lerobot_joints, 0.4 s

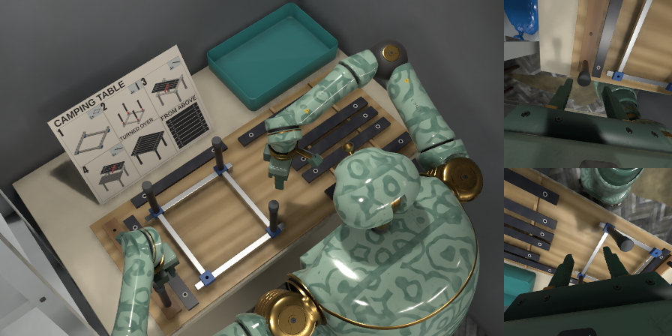R joints 119 16 -102 110 -101 94 -156, 385 -19 232, 0 -1 -100, -61 79 -1, 55. L joints 126 84 -115 126 -121 110 4, 360 380 199, 0 -2 -100, -3 -100 2, 55. Torso joints 326. Base. Camera -181 475 1557, 41 -29 -86, -62 -79 -3
{"right_j1.pos": 118.7, "right_j2.pos": 16.3, "right_j3.pos": -101.8, "right_j4.pos": 110.1, "right_j5.pos": -100.8, "right_j6.pos": 93.9, "right_j7.pos": -155.9, "right_grip.pos": 50, "left_j1.pos": 125.8, "left_j2.pos": 84.4, "left_j3.pos": -115.2, "left_j4.pos": 125.9, "left_j5.pos": -120.9, "left_j6.pos": 109.7, "left_j7.pos": 3.9, "left_grip.pos": 50, "t1.pos": 325.9, "forward.pos": 0.0, "left.pos": 0.0, "turn_left.pos": 0.0}

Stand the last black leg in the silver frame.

{"right_j1.pos": 118.0, "right_j2.pos": 5.0, "right_j3.pos": -99.2, "right_j4.pos": 107.2, "right_j5.pos": -100.0, "right_j6.pos": 92.5, "right_j7.pos": -160.2, "right_grip.pos": 50, "left_j1.pos": 125.4, "left_j2.pos": 84.5, "left_j3.pos": -115.3, "left_j4.pos": 125.5, "left_j5.pos": -121.9, "left_j6.pos": 110.0, "left_j7.pos": 5.3, "left_grip.pos": 50, "t1.pos": 326.0, "forward.pos": 0.0, "left.pos": 0.1, "turn_left.pos": 0.0}
